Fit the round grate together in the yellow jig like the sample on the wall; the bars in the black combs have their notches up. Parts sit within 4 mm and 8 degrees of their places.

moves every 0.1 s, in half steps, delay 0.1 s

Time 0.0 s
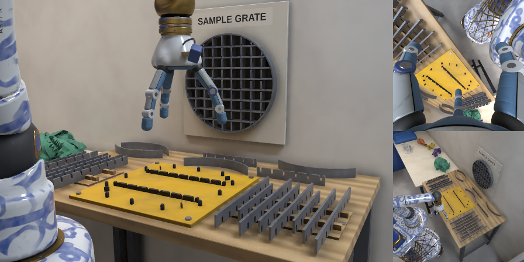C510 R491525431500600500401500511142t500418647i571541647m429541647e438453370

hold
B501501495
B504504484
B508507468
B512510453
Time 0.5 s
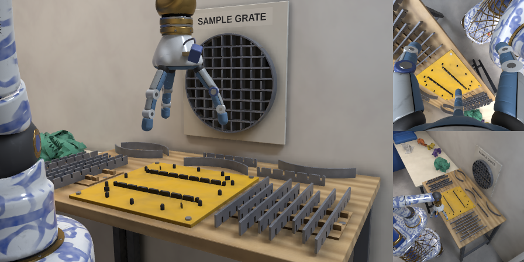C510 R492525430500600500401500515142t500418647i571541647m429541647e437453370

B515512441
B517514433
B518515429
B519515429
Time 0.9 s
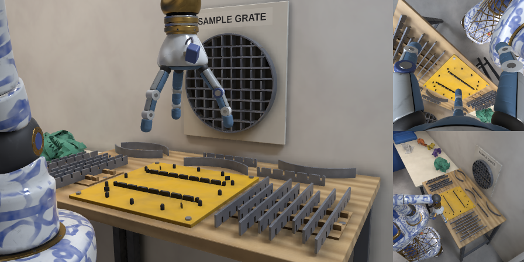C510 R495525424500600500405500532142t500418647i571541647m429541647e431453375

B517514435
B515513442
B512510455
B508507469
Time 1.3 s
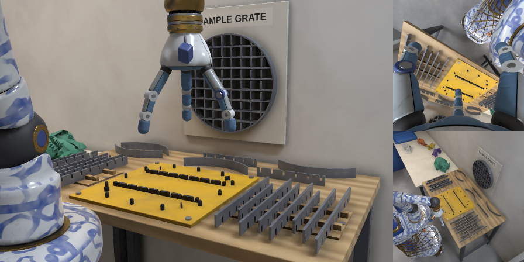C510 R496525418500600500413500549142t500418647i571541647m429541647e424453381

B503503486
hold
hold
hold
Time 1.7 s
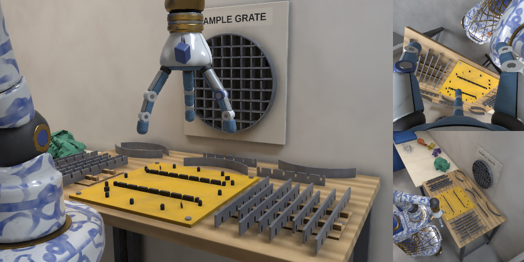C510 R496525416500600500415500552142t500418647i571541647m429541647e422453383

hold
hold
R487504516500510500500t500502500i498499500m502499500
R472508535500522500500t500508500i493496500m507496500
R454514559500536500500t500512500i490494500m510494500
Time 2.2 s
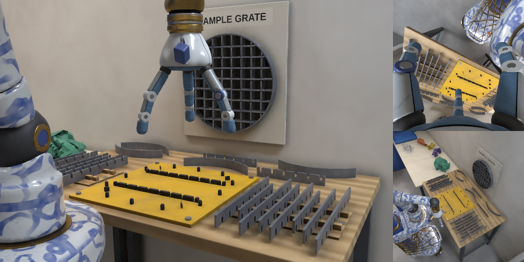C510 R495526418500600500416500554142t500418647i570541647m430541647e422452384

R439520578500546500500t500511500i491495500m509495500
R429524591500556500500t500508500i491495500m509495500
R426524594502558501500t500506500i491495500m509495500
R424526597502560501500t500505500i491495500m509495500
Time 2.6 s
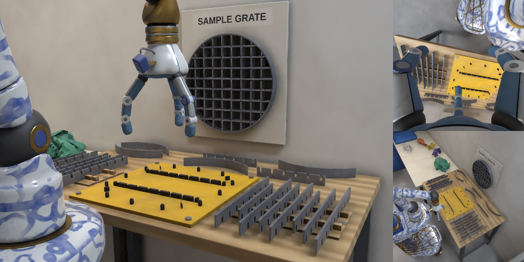C510 R484530433501600499438502578121t500432647i559534647m441534647e418451387

R424526597504560502500t500505500i491495500m509495500
R423526599504560502500t500507500i491495500m509495500
R422524596504560502500t500507500i491494500m509494500
R423524599504560502500t500508500i491494500m510494500
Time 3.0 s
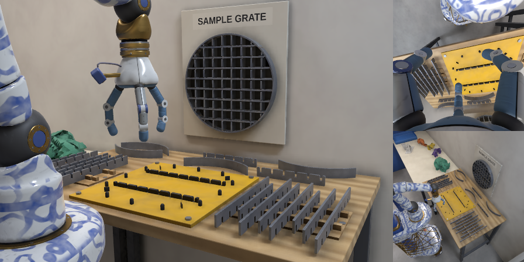C510 R468535454501600499477501597100t500438647i548528647m451528647e416449394

R424524597504560502500t500508500i490494500m510494500
R423526599504560502500t500508500i490494500m510494500
R423526599504560502500t500508500i489494500m511494500
R424524597504560502500t500508500i489494500m511494500
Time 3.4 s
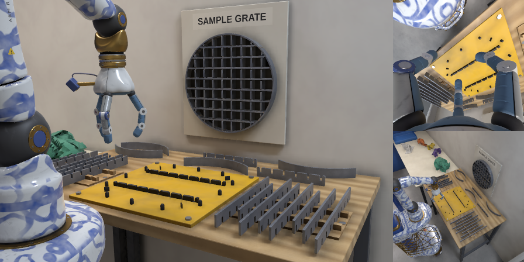C510 R451541474501600499521501598076t500448647i538521647m463521647e419447406

R423524599504560502500t500512500i489494500m511494500
R423524599504558502500t500512500i488494500m511493500
R422526601504558502500t500513499i489494499m511494499
R423526599503560499500t500513499i494497499m506497499
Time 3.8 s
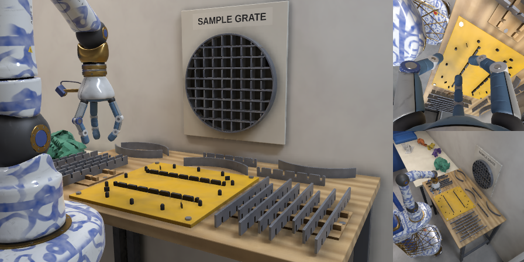C510 R435546495501600499561501579049t500461647i525515647m475514647e423447424

R423524599503560499500t500513500i495497500m505497500
R423524599504560502500t500512500
R423526599504560502500t500502499i494496498m506497498e480534591
R423526599504560500500t500511495i483490491m517490491
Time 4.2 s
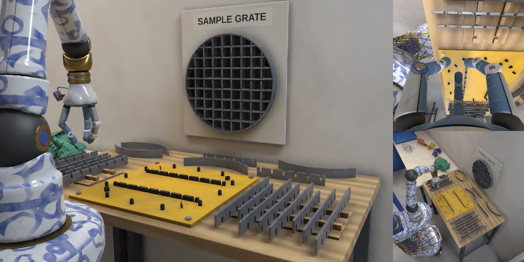C510 R419552516500600498589500546028t500476647i518511647m482510647e425452444

R423524599504560500500t500502500i498499499m502499499
R425524600504560500500t500509497i493496496m507496496
R423526599503560499500t500511496i490494494m510494494
R422526601503560499500t500498502i507504503m493504503
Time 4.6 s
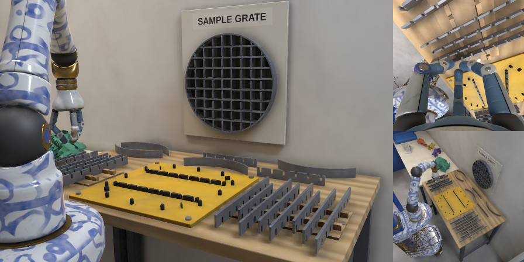C510 R403557536500600499600500503011t500482645i510506643m490506643e417462463

R423526599504558500500
R429530591504554500500
R437536577504548500500
R460540551503530499500
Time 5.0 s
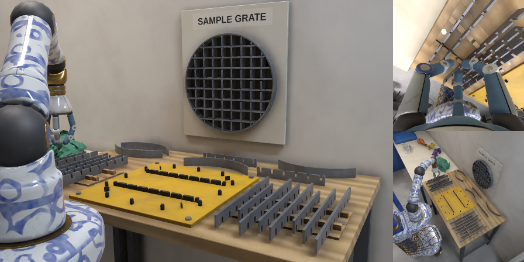C510 R387563556500600499592499462019t500481646i515508646m485508646e406480481

R482538524502514501500
R495522509
hold
hold
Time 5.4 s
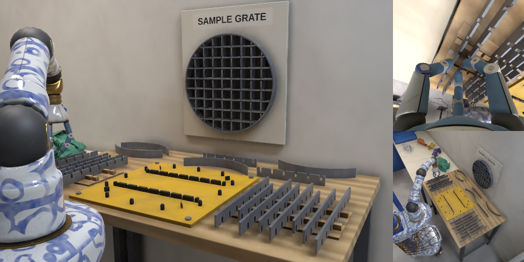C510 R381571563500600499586499448022t500480647i516510646m484509646e402491487

hold
R500500500
R500502500t500503500i498499501m502499501
R498512499t500506500i496498501m504498501
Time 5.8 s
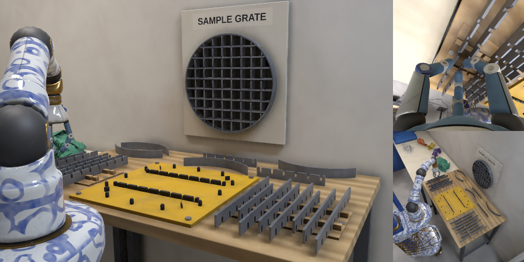C510 R381571563500600499586500449023t500480647i516510646m483509646e402490487

R497522496i496498500m504498500
R496534495502500501500t500506500i495497500m505497500
R497540496t500506500i495497500m505497500
R498536499t500506500i495497500m505497500
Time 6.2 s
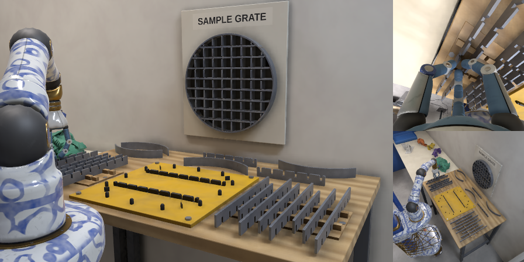C510 R381576563499600500586500449011t500487647i512507647m488507647e402491487

R500528500t500501499i495497499m505497499
R500516500t500500499i494496499m500499499
Ri495496499
Rt500510496i493495495m507494495
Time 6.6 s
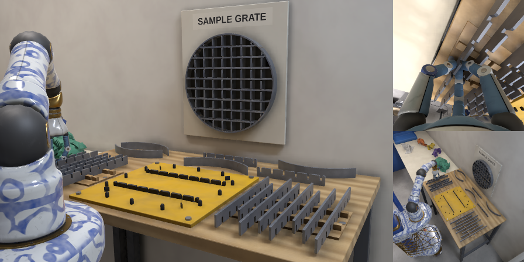C510 R380581563499600500586501449005t500487647i507506647m492506647e401493488

Rt500521489i481487485m522486485
Rt500530481i471481472m533481472
Rt500531478i469480468m533480469
hold
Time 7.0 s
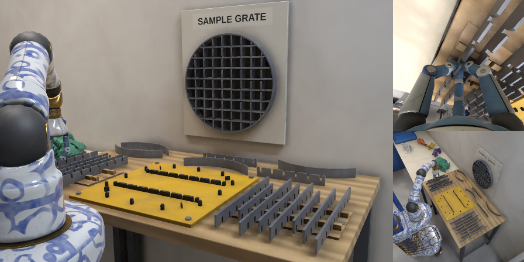C510 R380581563499600500586501449000t500490647i505505646m495505645e401493488

R500494500i469480468
R500478500t500529479
R504454497
R515428490
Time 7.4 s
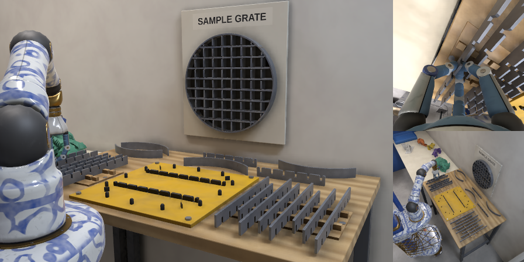C510 R380579563499600500586501449000t500491646i505505646m495505645e401492487

R533414482
R566436463
R595472447
R612494438
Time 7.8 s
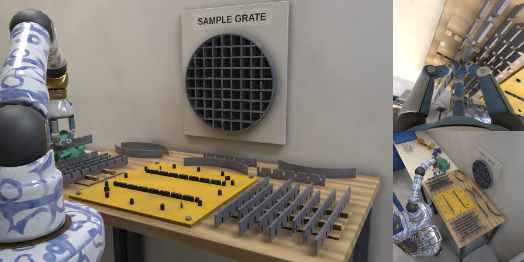C510 R390565557499600501586501449000t500491646i505505646m495505645e406481481

R613498439
R614498437
R614498437497500501500
R612500438
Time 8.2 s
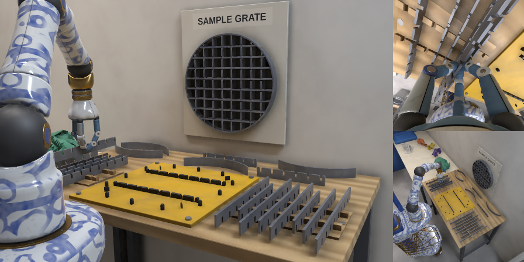C510 R414565544499600501586501449000t500491646i505505646m495505645e416468471

R611500440500500500500
R612498438e549474461
R612498436
R612498438
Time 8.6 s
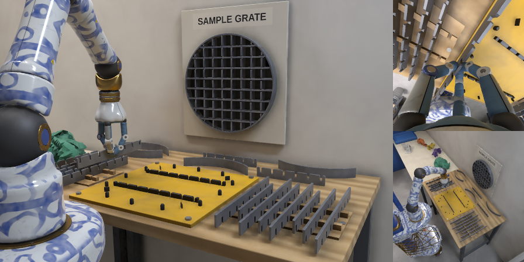C510 R438566531498600501586502449000t500491646i505505646m495505645e427461462

R611500440499500502500
R611500440
R613500439
R612498438
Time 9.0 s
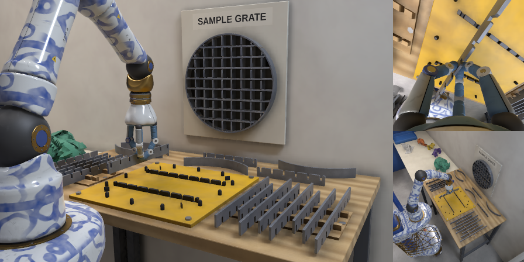C510 R462566518497600501586503449000t500491646i505505646m495505645e435458455

R610498437
R611498440
R610502441
R592514448
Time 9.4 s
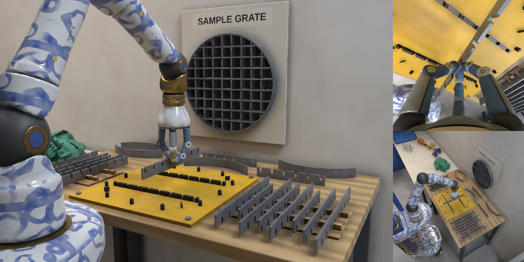C510 R486566505497600501586503449000t500491646i505505646m495505645e444458451

R572526460500500500500
R542536477
R515538493
R500524500
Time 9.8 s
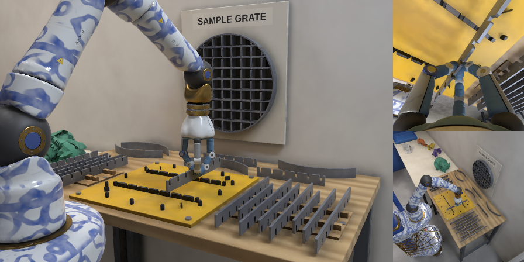C510 R499573498497600501586503449000t500491646i505505646m495505645e452461452

hold
hold
hold
R499508502499502497500
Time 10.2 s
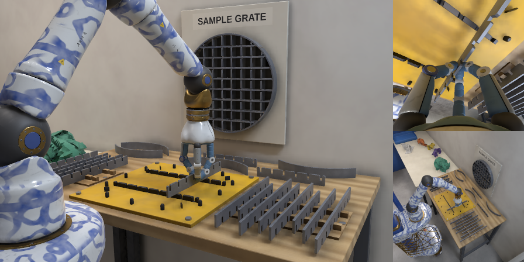C510 R499575498497600501586503449000t500491646i505505646m495505645e453462453

R498518504
R498524504
R501522503501500498500
R500512500
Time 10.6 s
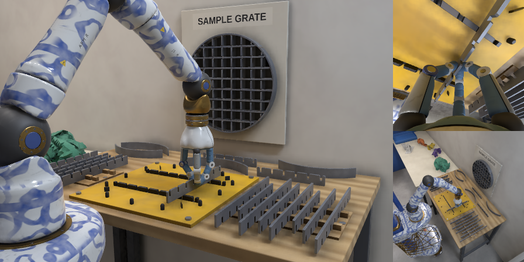C510 R499579498498600501585502448000t500491646i505505646m495505645e454464455

hold
hold
hold
Rt500516491i482488486m518488487
R500494500t500499500i499500500m501500500
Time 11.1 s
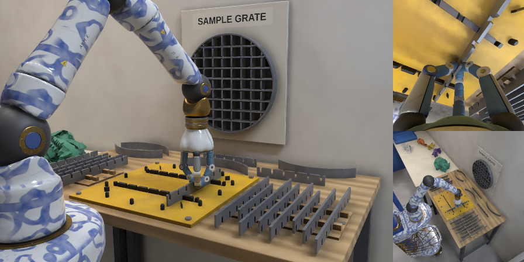C510 R499580498499600501585501448000t500491646i505505646m495505645e454464455

R500476500i501500500m499500500
R496458503t500499500i501501500m499501500
R472444514t500499499i501501499m499501499
R443444528t500497499i503502499m498501499
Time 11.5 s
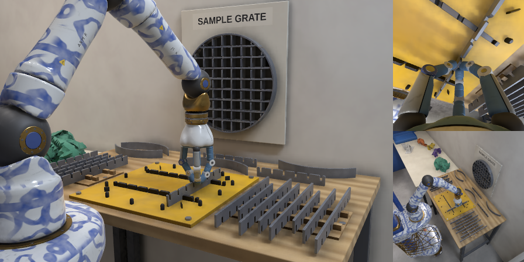C510 R499576499499600501585501448005t500488647i507506647m493506646e452462454

R416464545t500492500i508504500m492503500
R401488555i508503500m492503501
R392498560i507502500m493502501
R388500559i504501500m496501501
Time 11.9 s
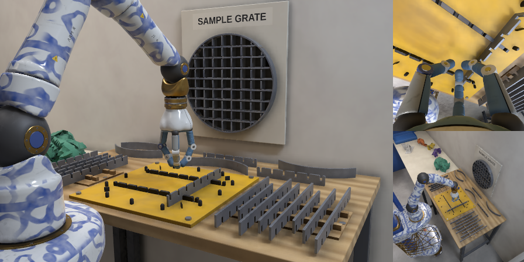C510 R483568507500600501585501448017t500482646i513509646m487508646e443458453

R388500559i502500501
R392500560
R392500560
R390500559
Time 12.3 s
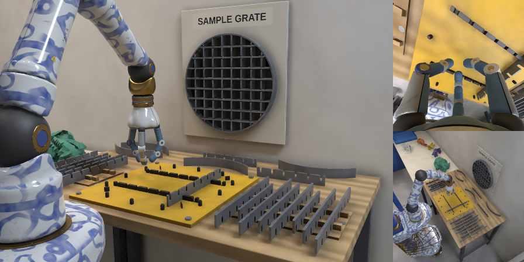C510 R459568520500600501585501448022t500480647i517510647m484509646e434459457

R389498560500498500500e468516530
R390498559
R392500560
R389500560
